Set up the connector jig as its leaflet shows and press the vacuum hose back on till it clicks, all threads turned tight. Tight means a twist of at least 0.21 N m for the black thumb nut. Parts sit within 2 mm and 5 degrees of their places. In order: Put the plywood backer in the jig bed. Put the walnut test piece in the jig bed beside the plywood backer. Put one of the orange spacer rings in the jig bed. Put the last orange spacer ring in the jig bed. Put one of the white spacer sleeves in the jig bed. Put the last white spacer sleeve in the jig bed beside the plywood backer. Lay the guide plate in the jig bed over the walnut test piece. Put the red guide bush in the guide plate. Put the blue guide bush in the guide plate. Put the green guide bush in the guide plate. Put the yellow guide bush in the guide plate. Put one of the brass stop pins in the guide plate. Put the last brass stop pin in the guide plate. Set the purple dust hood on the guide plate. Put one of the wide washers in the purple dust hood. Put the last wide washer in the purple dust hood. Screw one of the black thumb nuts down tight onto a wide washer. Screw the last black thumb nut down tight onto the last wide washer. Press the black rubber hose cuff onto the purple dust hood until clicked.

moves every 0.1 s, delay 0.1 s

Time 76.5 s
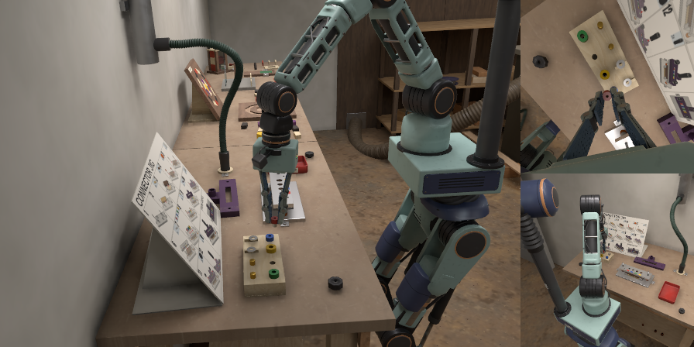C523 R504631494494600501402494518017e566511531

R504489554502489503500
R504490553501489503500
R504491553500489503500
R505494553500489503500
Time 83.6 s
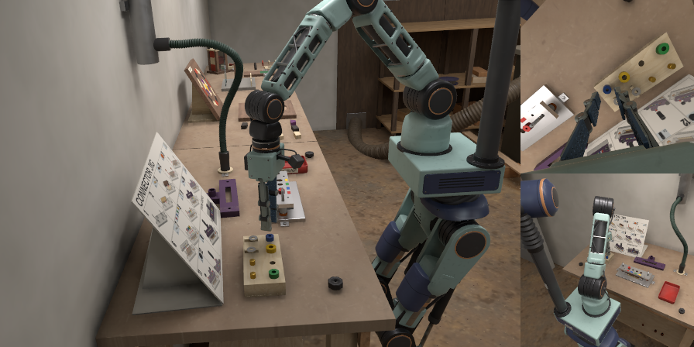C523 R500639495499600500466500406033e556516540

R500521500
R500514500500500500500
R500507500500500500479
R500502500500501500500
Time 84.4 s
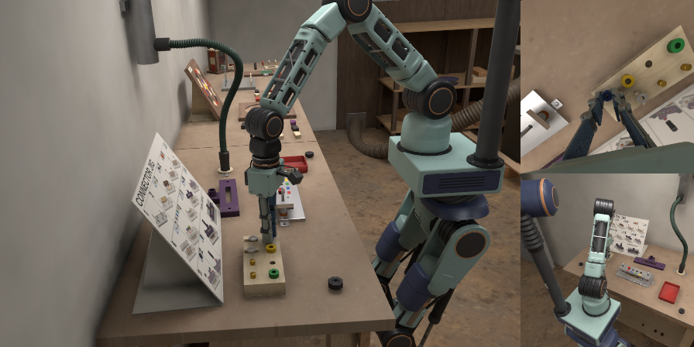C523 R500647495499600500466500406019e552520537

hold
R500496500500500500490
R500491500
R500484500
R501479502500501500500
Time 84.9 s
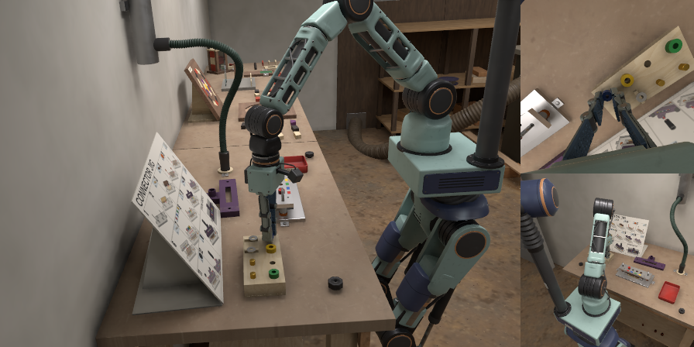C523 R500645495499600500465500406019e553519537

R502478508500504500500
R502479516499507500500
R503481526498511500500
R505484535497515501500
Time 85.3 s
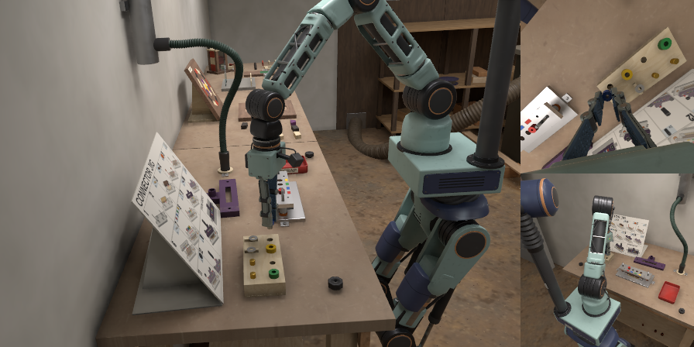C523 R500636499499600500460499408018e558513541

R506487540497518501500
R505491540498518501500
R505493539498518501500
R505495538498518502500
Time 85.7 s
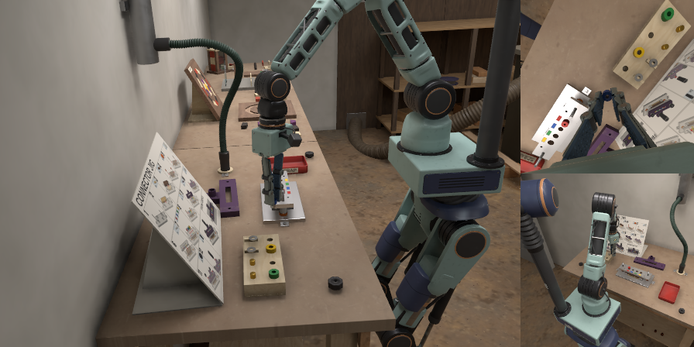C523 R503630515496600496439494421018e567506550

R505496539498518502500
R505497540499518502500
R505498539499517502500
R505500539499517502500
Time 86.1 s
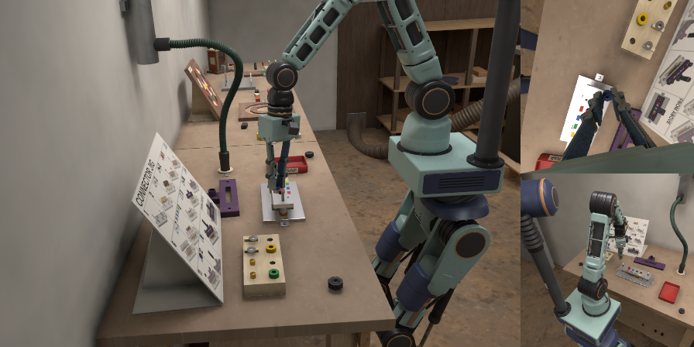C523 R506628532491599494420489441018e576501555

R505503539499518502500
R505507539499518503500
R504513534499515503500
R504518528500512502500
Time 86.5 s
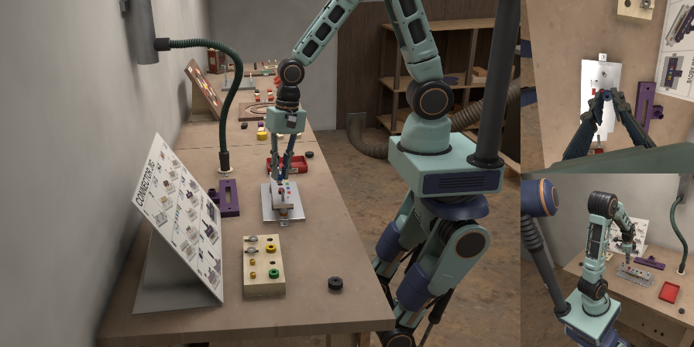C523 R509630549486599495408485465018e581498559

R502519517500508501500
R501516508
R500509503
hold
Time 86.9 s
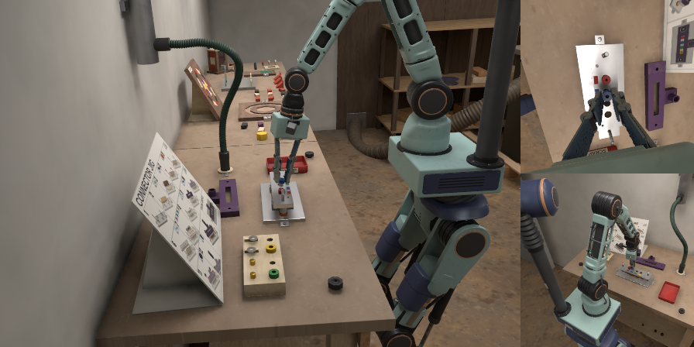C523 R511637557483598496404482477018e578500561

hold
hold
R500501499500501500500
R500502499
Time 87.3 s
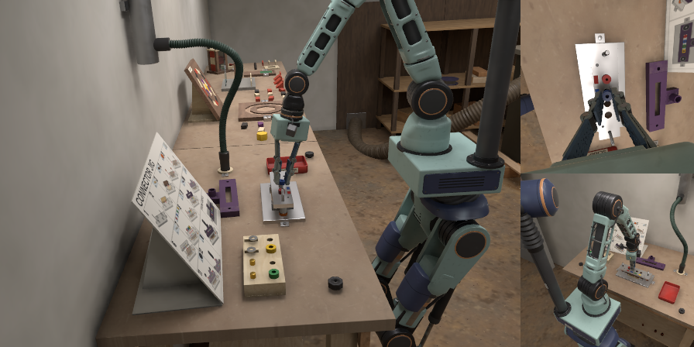C523 R511638557483598496404482477018e577500561

R500503500500500500500
hold
R501502500
R501502500
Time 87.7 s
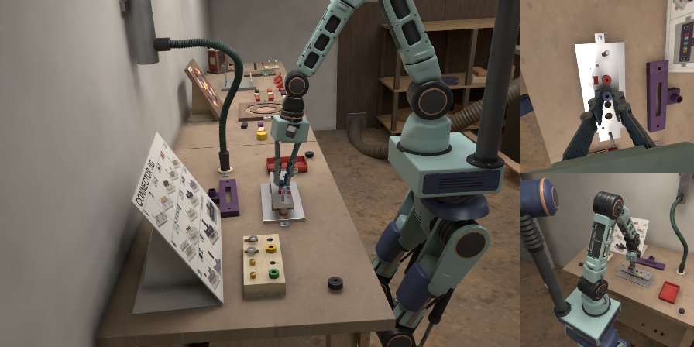C523 R511639557483598496404482477018e576500561

R501502500
R500502500
R500502500501500496500
R499501500502500492500
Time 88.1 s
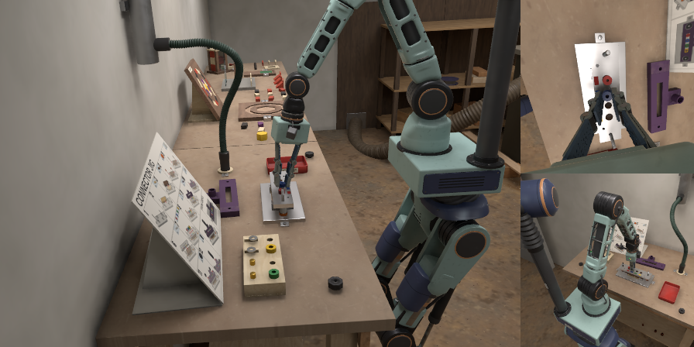C523 R511640557483599496404483477018e576501562

R498501499503500491500
R498500499502500492500
R498501499502500494500
R498502500502500496500e492505494
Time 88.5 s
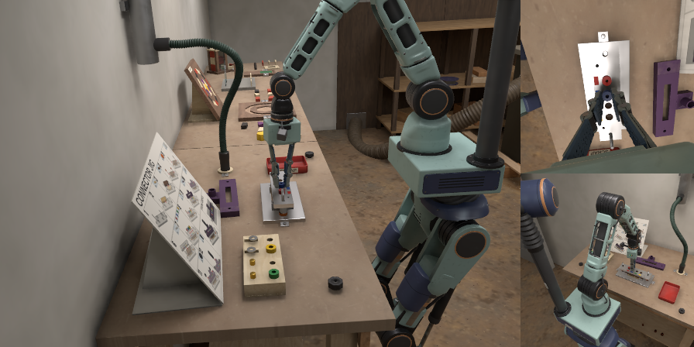C523 R510640557497600499403497477018e570503560

hold
hold
hold
R500502500
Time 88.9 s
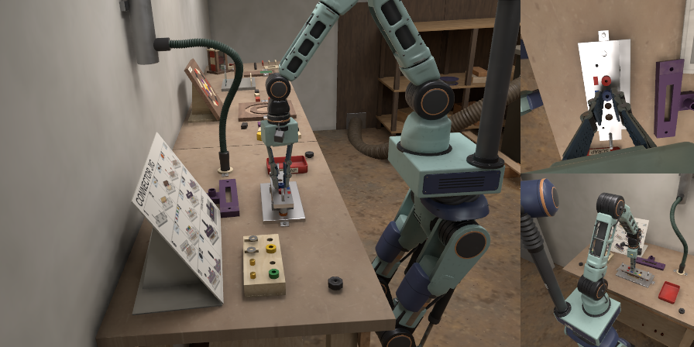C523 R510641557499600501403500477018e568505559

R500504500
R500504500
R500501500499500500510
R500500500499500500509
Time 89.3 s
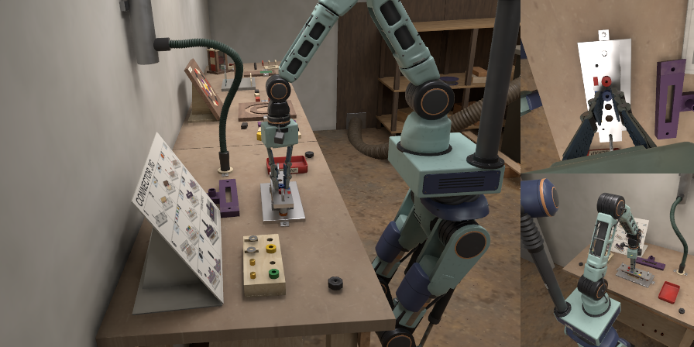C523 R510642557500600501403500477018e567505559

R500500500500500500500
hold
R500499500
R500494500
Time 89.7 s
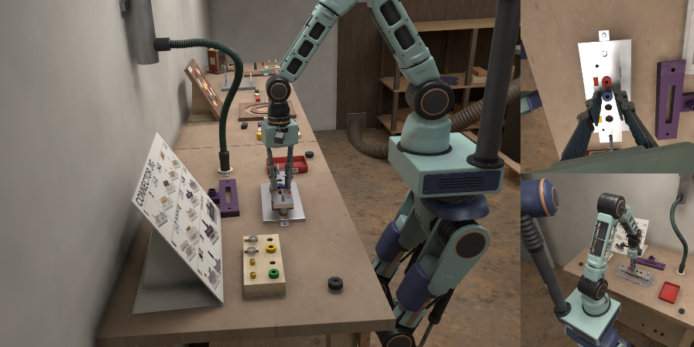C523 R510642557500600500403500477028e567505559

R500488500
R500484498
R499483495
R499483483500499500500
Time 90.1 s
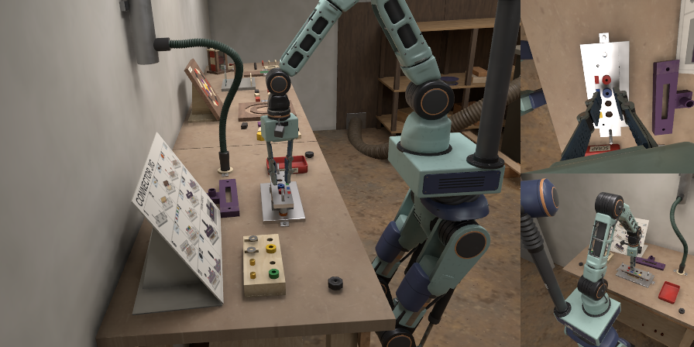C523 R510636557499600500403499477028e570503559

R499484469500498500507
R499488458500497500500
R498493452500497499500
R498496449500497499500
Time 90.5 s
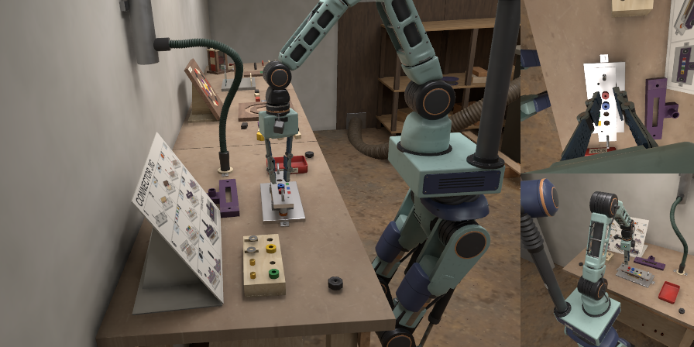C523 R508630542499600500403499474028e574502555

R498497448500497500500
R498498448500497501500
R498500449500497500500
R498501449499497500500
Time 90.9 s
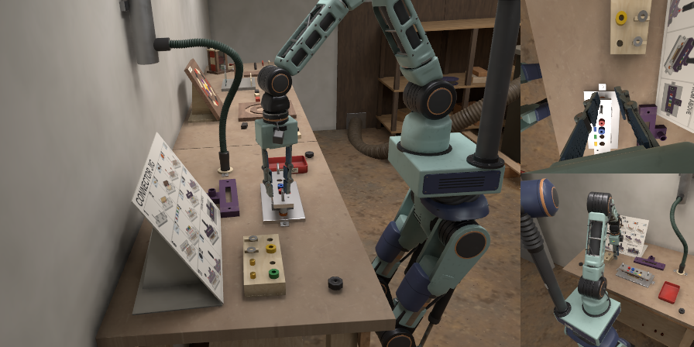C523 R507629520499600501405500469035e571504547

R498502449499497500500e491510476
R498502449499497500500
R498502449500497500500
R498502449500497500500
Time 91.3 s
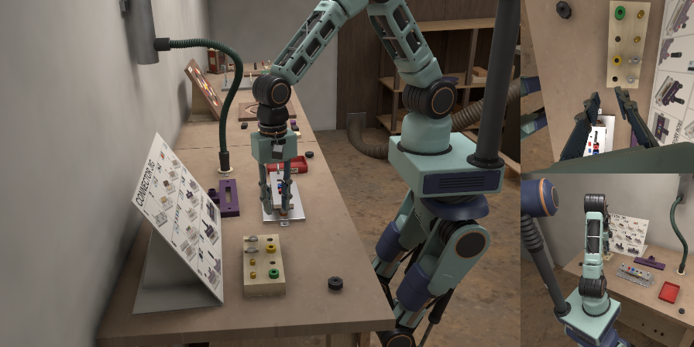C523 R505630497500600501406500465035e566509537

R498503449499497501500
R498504449499497501500
R498505450499497500500
R498507453
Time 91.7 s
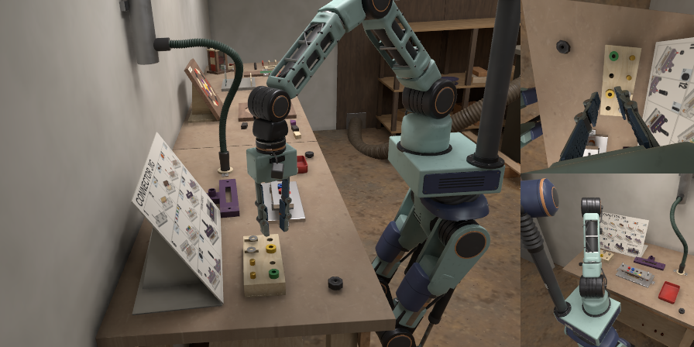C523 R503631475499600501408500461035e561516526

R498508458500498501500
R499509470500498501500
R499509482
R499505494
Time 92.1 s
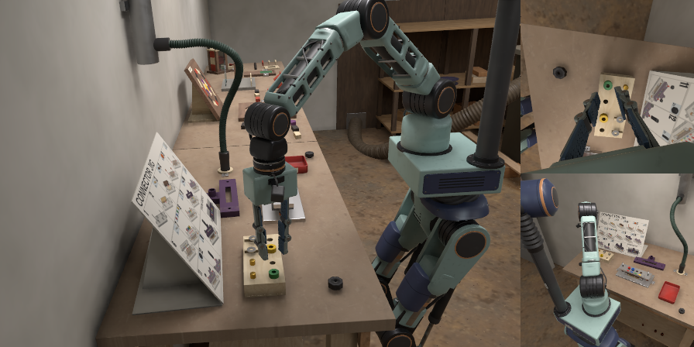C523 R501635458499600502409500458035e557526515

R500501499
hold
hold
R500511500499499500500
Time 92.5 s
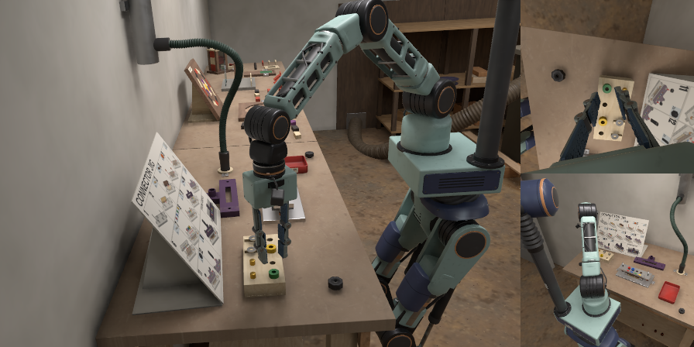C523 R501636458499600501409499458035e556527514

R500521500499498500500
R500525501500498500500
R500521500
R500514500
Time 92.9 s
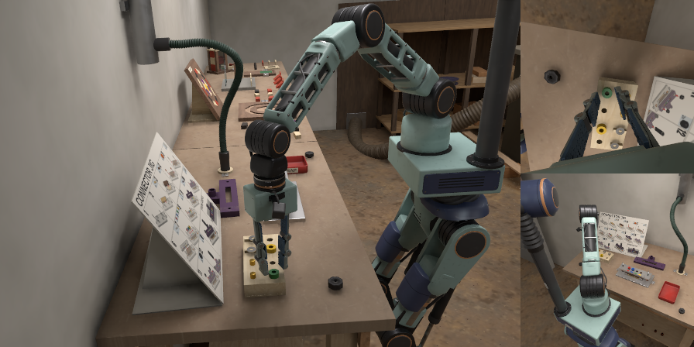C523 R501644458499600501410500456035e554530513

R500507500500500500479
R500502501500501500500
R500500500500502500500
R500500500500502500500
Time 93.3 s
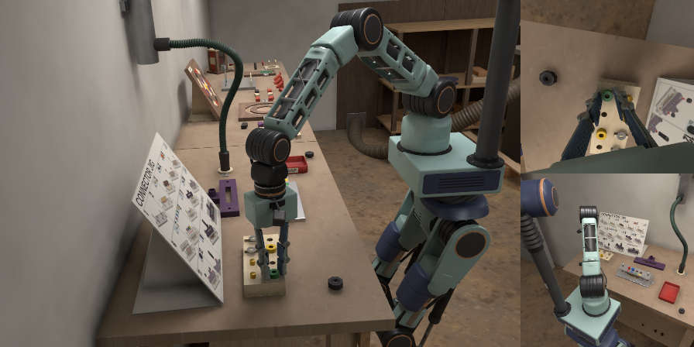C523 R501647458499600500410499457022e553532513

hold
hold
hold
R500500500500500500490
hold
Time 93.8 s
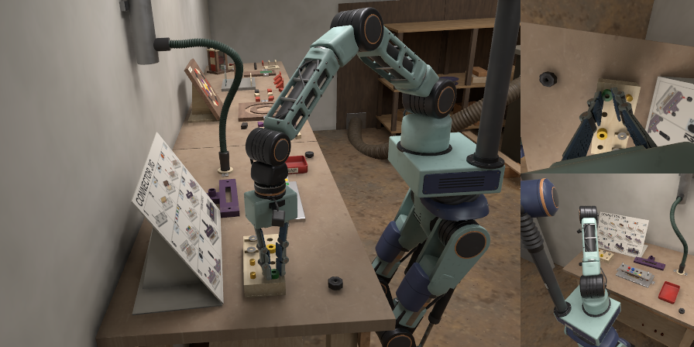C523 R501647458499600500409499458021e553532513

hold
R500496500
R500491500
R500483500
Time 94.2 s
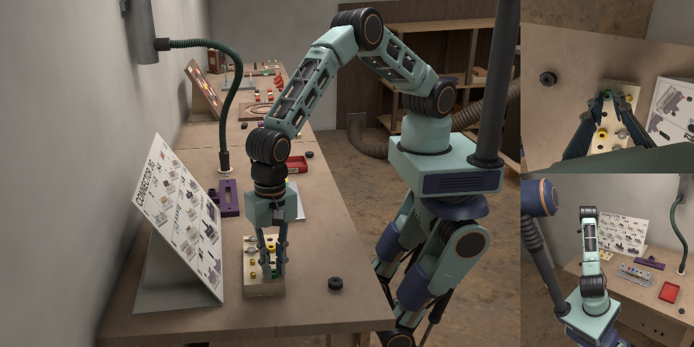C523 R501646458499600501409499458020e553532513

R500478502
R500475509500501500500
R501476520500503501500
R501478534499506501500
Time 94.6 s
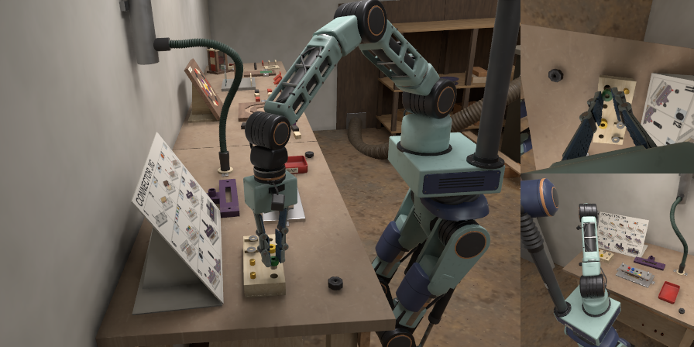C523 R501638459499600500409499459020e556527515

R502482545499508501500
R502486551500508502500
R503490553500508502500e520475526
R503493553500508502500
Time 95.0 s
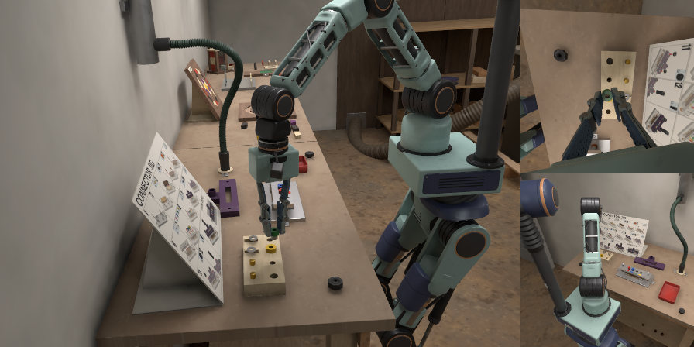C523 R503630474496600499406496467020e563514527

R502495553500509502500
R501496553500509502500
R502498554500509502500
R503498553500508502500
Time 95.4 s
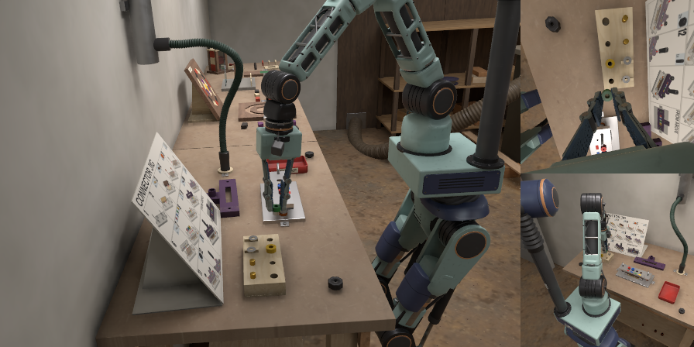C523 R505627501492600499402492481020e571505538

R502499553500508502500
R502500553500509502500
R502501552501509502500
R502502552501508502500
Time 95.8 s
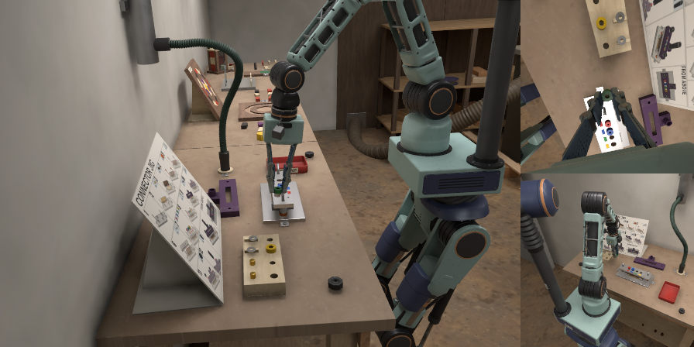C523 R507627521489599499401489492020e578500547

R502504553501508502500
R502506553500509502500
R502509551500509502500
R502514546501507502500
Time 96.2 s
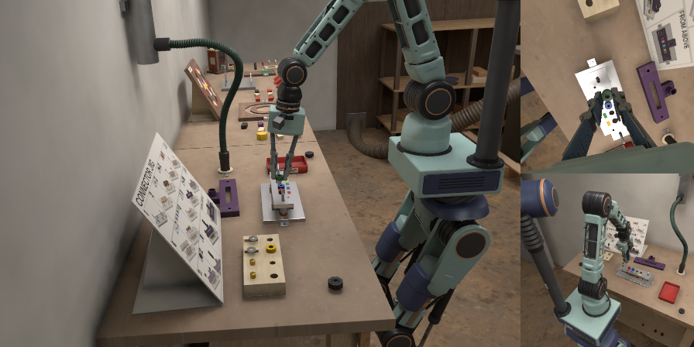C523 R509628547485599501401485507020e582498554

R502518538501506502500
R501519523501504501500
R501516511
R500509503
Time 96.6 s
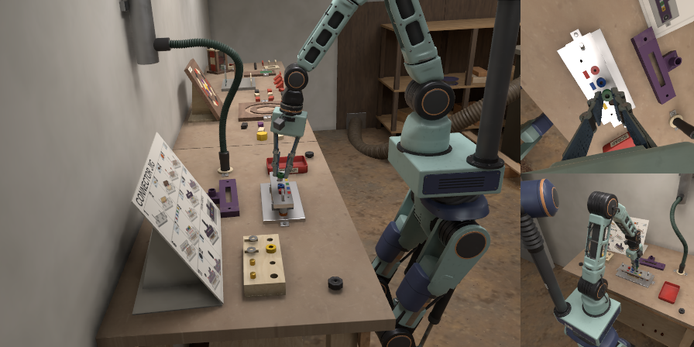C523 R511636563483598502403483516020e579500558

hold
hold
hold
R500501500
R499502500
